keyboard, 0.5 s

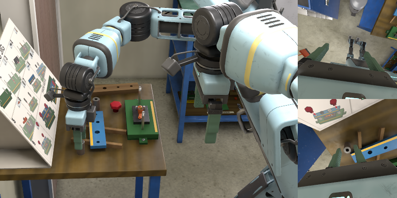R -158 828 1014, 0 100 0, 8 0 100, 39. L 138 540 744, 0 100 0, -9 0 100, 110. Base. Camera 876, 3 56 83, 100 -5 0

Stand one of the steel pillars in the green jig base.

R> f12
